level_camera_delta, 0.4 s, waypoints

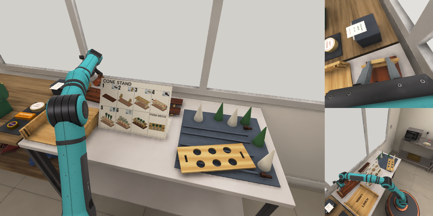R -554 574 1080, -59 78 21, 35 1 94, 37. Camera 700, 0 61 79, 100 -1 0

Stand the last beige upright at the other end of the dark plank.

R502504497501500500487
